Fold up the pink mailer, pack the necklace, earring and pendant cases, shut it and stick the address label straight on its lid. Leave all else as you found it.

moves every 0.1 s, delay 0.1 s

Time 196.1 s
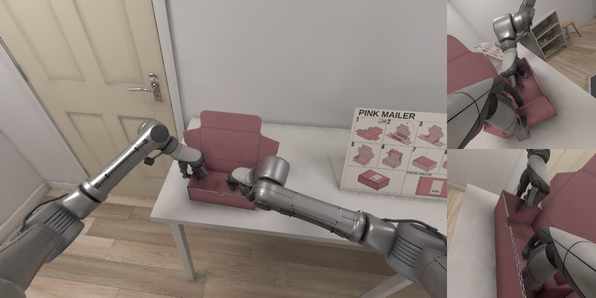C542 R516660366499600501433499574018t516527620i518575621m507547577r489544569e604611294 L478649377505600500400505505004t517464621i523436623m507452571r489454563e405614309

L500510500500500509500t502482493
Rt499498502 Lt502480493m500500499
Rr500500499 Lt502478492i503519491r500499499
Rm500500499 L497509501499499501500t502477492i503519491m500500499
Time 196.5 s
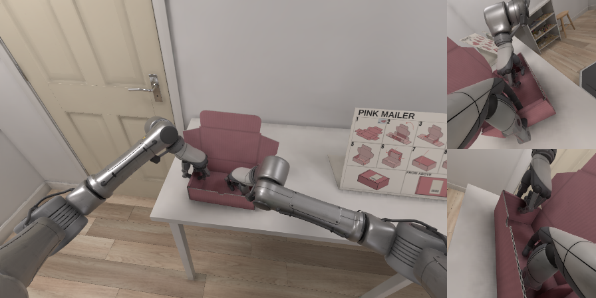C542 R516660367499600501433499574018t516527620i518576620m507547577r489544569e603611295 L478650377496600501400496506006t517466621i519437622m507452570r489454562e406612312

Rr500500498 Lt502477492i502520490m500500499
Rt499499503i499500503 Lt502477492r500500499
Ri500500503m500500499 L498509500t502477492m500500499
Lt502477492
Rm500500499 Lt502477492
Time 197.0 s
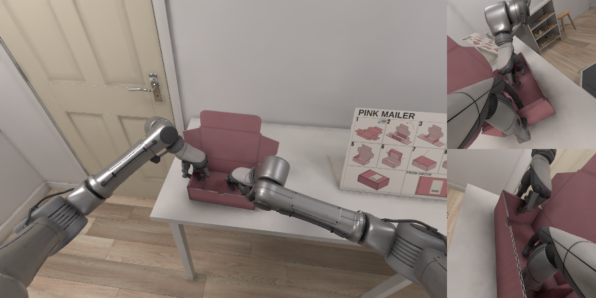C542 R516660366499600501433498574018t516527619i518576620m507547576r489544567e604611295 L478650377496600501400496506005t517466621i522436622m507452568r489454561e406612312

L498511501499500499500t502477492
L498514501499500497500t502477492
L497516500499499496500t502477492
L497517501499499495500t502477492
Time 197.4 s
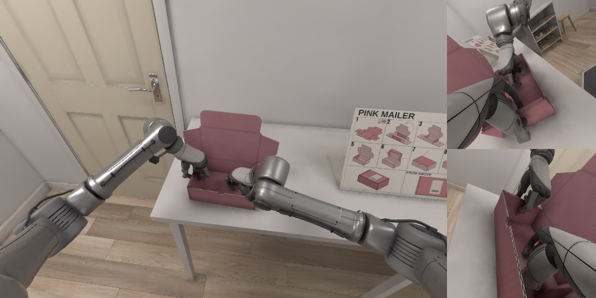C542 R516660367499600501433499574018t516528620i518576621m507547575r489544567e604611295 L478650377501600501400501506005t517466621i522437621m507452568r489454561e406613311

L497518501t502477492
Rt499499502i499499502r500501499 L497517501499500499500t502477493
Rm500500499 Lt502477493
Lt502477493
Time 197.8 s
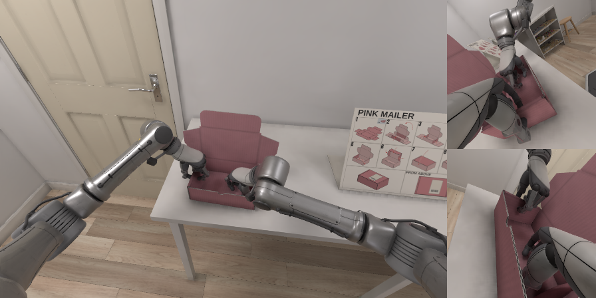C542 R516660367499600501433498574018t516528619i518576620m507547575r489545566e603611295 L478650378504600501400504506006t517466621i522437621m507451568r489454561e405614311

Rt499499502i500498502r500500499 Lt502477493
Rt499500502i500497502m500500498r500500498 Lt502477493i501520491
Lt502477493
Rm500500498r500500498 Lt502477492
Rm500501498 Lt502476492
L497512501t502476492
L497506501498499499500t502476492
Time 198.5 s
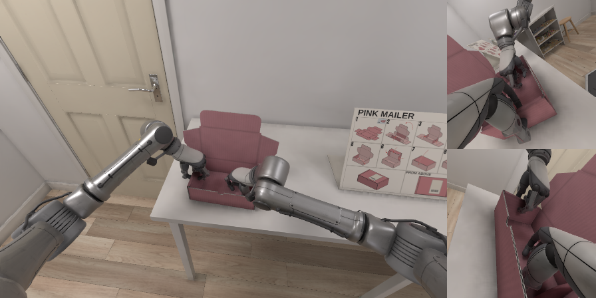C542 R516660367499600501433498574018t516528619i518576620m507547572r489545564e603611295 L478650377504600501400504506006t517466621i520436621m507451567r489454561e405614311

L497503501498499495500t502476492
L496501501499499491500t502477491i503521489
L495500501499499489500t502477491
Ri500499502 L496498501499499487500t502478491i504522486
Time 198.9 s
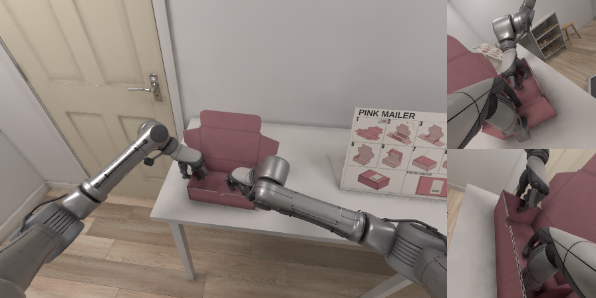C542 R516660366499600501433499574019t516527619i518575620m507548571r489545564e604611294 L478650377511599499401511506005t517464622i520436624m507451568r489454561e404615308

Rt500500502m500499501 L496497501499500487500t502479491i503523485
Rr500500501 L496497501499500487500t502480491
Rt499497503i499502503m500499502 L497497501500499491500t502479491
Ri499503504m500500502r500500502 Lt502480491
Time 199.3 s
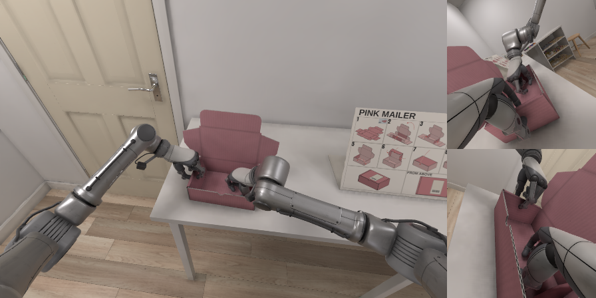C542 R516660366499600500433499574014t517529619i518572619m507547572r489545564e604611294 L477649376531595498405531505003t517463622i519436624m507452568r489454561e403618303

Rt499496503i499504504m500500503r500500502 Lt501480492
Rr500499502 Lt501480491
Rm500500503r500499502 Lt501480491
Rt499495503r500499502 Lt501480491
Rm500500502r500500502 Lt501480491
Ri499505504 Lt501480491
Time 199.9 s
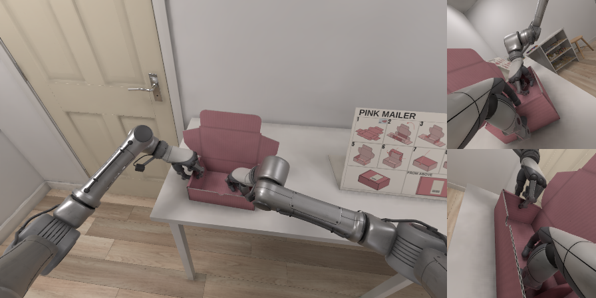C542 R516661366499600500433499574014t516529619i518572620m507547577r489544568e604611294 L477649376532595498405532505003t517463622i519436624m507452568r489454561e403618303

Rm500500501r500500502 L500500500500500500500t501480492
Rm500500501 Lt501480492i504523485
Lt501480492
Rm500500501 Lt501480492
Lt501480492
L500500500500500500500t501480492
Lt501480492
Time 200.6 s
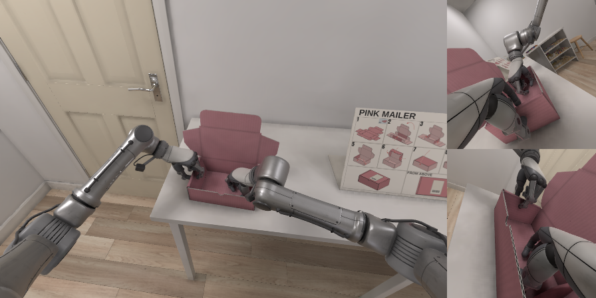C542 R516661366499600500433499574014t516529619i518572620m507547579r489544570e604611294 L477649376531595498405531506003t517463622i519436624m507452568r489454561e403618304

Lt501480492
Lt501480492
Lt500488496i502515492
R504517497 Lt500498499i500503499
L501500500500500503500t500501500i500499500
R504518497 L503500500500500515500
